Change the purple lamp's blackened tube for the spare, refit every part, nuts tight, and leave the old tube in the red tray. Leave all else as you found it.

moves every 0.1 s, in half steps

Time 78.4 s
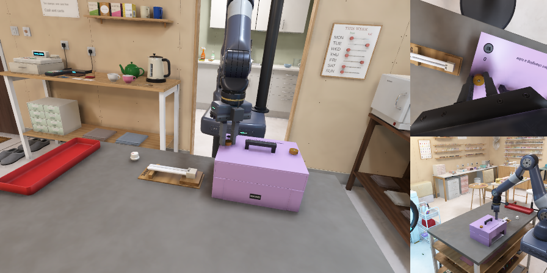C523 R522573410499600500592500540025e526454468

hold
hold
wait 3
R498500499498450499500
R498500499499400497500
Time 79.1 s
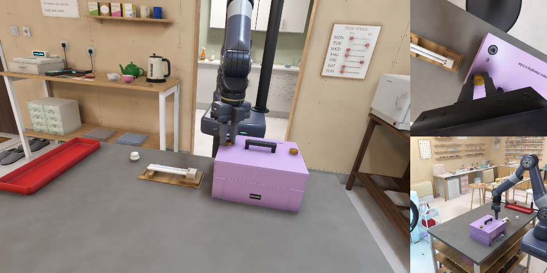C523 R522573410500600500579500561024e526454468

R498500499501382498500
R497500501500380500500
R497500501500380500500
R499500502501380498500
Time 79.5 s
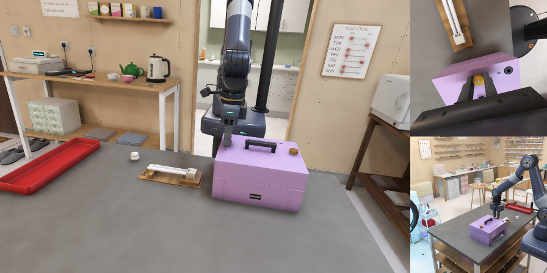C523 R522573409500600500503500600024e526454468

R499500502501380498500
R499500502500380500500
R498500504500380500500
R498500504500380500500
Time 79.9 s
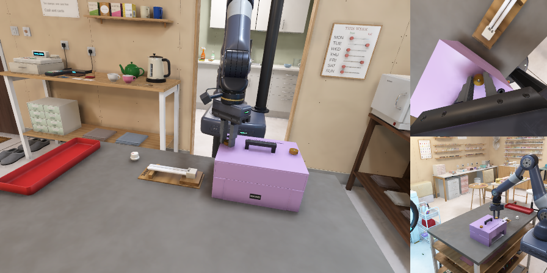C523 R522573409500600500424500565024e526454468

R497500505500380500500
R497500505500380500500
R497500505502382501500
R497500505502382501500
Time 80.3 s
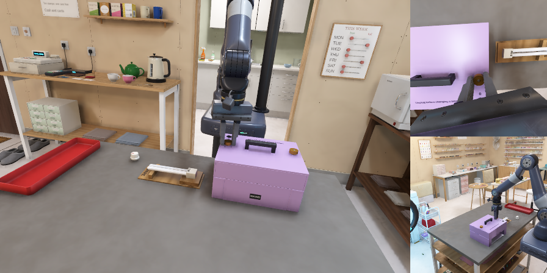C523 R522573409500600499401500483024e526454468

R495500506502380501500
R495500506502380501500
R495500506502380501500
R496500503500380500500
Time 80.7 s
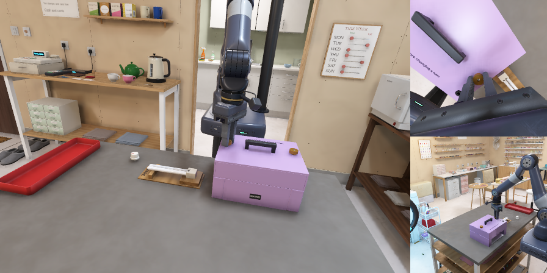C523 R522573409500600500451500413023e526454468

R496500503500380500500
R496500503500380500500
R496500503500380500500
R496500503500380500500
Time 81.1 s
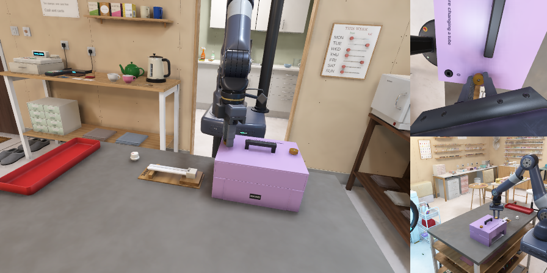C523 R522573409500600500537500407023e526454468

R496500503500380500500
R496500503500388500500
R496500503500430500500
R496500503500474500510
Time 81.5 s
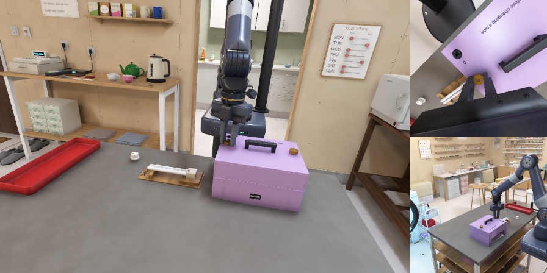C523 R522573409500600500584500446023e526454468

R496500503500496500509
hold
hold
R499498502500508500500
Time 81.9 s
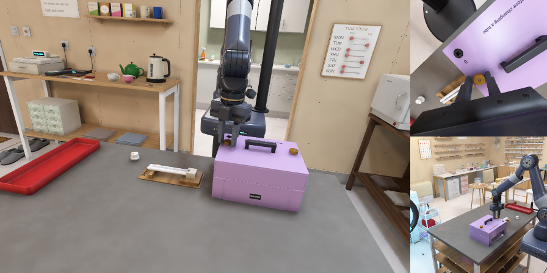C523 R522573410500600500585500447032e526454468

R499498502500548500500
R499498502500594500500
R500500500500616500500
R500500500500618500500
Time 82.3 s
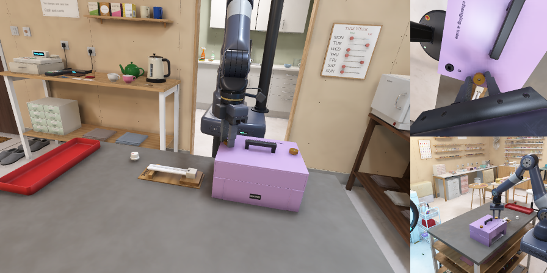C523 R522573409500600500534500406032e526454468

R499500502499618502500
R499498502499620502500
R499498502500622500500
R499498502500620500500
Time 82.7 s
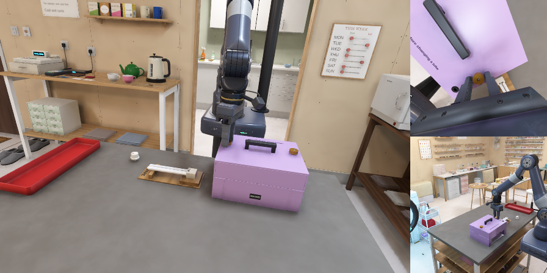C523 R522573410500600500448500415032e526454468

R497500501500620500500
R499500502500620500500
R499500502500620500500
R499498502500618500500
